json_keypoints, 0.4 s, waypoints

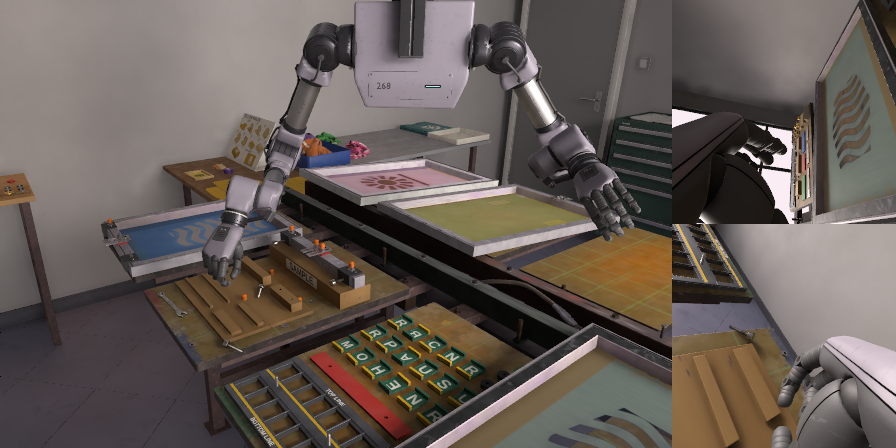R 375 -401 77, -1 0 -100, 97 -24 -1, 7, tips 15 31 109, 22 63 110, 5 43 74, -11 40 66, -27 37 60. L 427 414 282, 42 53 -74, -90 36 -26, 96, tips 15 12 123, 26 -105 124, 5 -106 125, -16 -106 122, -40 -102 103. Base. Camera 1447 27 668, -92 -14 -36, -15 99 0
{"right": {"points": [376.4, -401.4, 197.1, 362.1, -398.1, 77.2, 388.6, -404.7, 77.0], "thumb": [15.0, 30.5, 108.5], "index": [22.3, 62.5, 110.2], "middle": [5.0, 43.3, 73.9], "ring": [-11.3, 40.1, 65.8], "little": [-27.0, 37.5, 59.5]}, "left": {"points": [376.2, 351.1, 370.7, 375.0, 435.4, 267.5, 479.0, 393.4, 297.3], "thumb": [15.0, 12.0, 123.1], "index": [25.9, -105.4, 124.4], "middle": [5.0, -106.2, 125.3], "ring": [-16.1, -106.3, 121.7], "little": [-39.7, -102.0, 103.2]}, "base": [0.0, 0.0, 0.000]}

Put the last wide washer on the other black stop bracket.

{"right": {"points": [376.2, -402.7, 197.5, 362.0, -399.4, 77.6, 388.4, -406.1, 77.4], "thumb": [15.1, 30.6, 108.5], "index": [22.6, 62.6, 110.1], "middle": [5.0, 43.1, 74.0], "ring": [-11.4, 39.7, 65.6], "little": [-27.3, 37.4, 58.9]}, "left": {"points": [376.1, 350.0, 370.4, 374.9, 434.3, 267.1, 478.9, 392.4, 296.8]}, "base": [17.9, 67.9, 0.050]}
